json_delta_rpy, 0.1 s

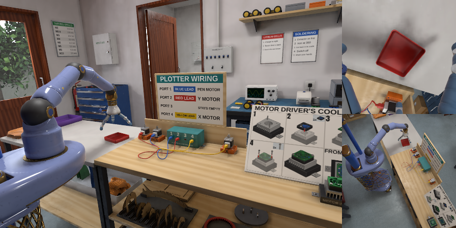R 630 191 72, 0 -1 -100, 99 -12 0, 142, tips 0 -108 127, 95 55 129, -94 55 130. Base. Camera -376 -868 485, 83 51 -24, 51 -86 -6

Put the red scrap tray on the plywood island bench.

{"arm": {"position": {"x": 0.9, "y": 0.3, "z": -0.6}}}
